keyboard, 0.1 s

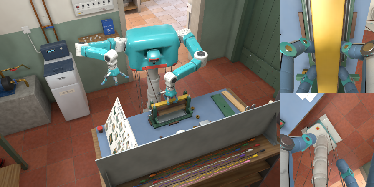R -254 938 1165, -2 100 1, -31 -1 95, 45, tips 0 -29 123, 93 0 112, 0 29 123, -93 0 111. L 131 1107 1110, 1 100 0, -89 1 45, 41, tips 0 27 122, 27 0 122, 0 -27 122, -28 0 122. Base. Camera 1292, -6 67 74, 100 8 0

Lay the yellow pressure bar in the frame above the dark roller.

L> d1 r1 x15 thumb 0 1 1 index 1 0 1 middle 0 -1 1
